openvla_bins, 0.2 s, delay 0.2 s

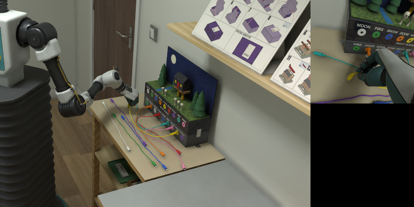R -135 -3 2128, -9 68 73, 100 4 8, 0, tips 14 46 123, 23 53 125, 5 52 126, -10 43 56, -22 42 51. Base. Camera 1067, 8 -88 -47

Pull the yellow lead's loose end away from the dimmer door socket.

130 138 127 130 109 117 2 128 128 128 128 128 128 128 128 128 128 128 128 128 128 128 128 128 128
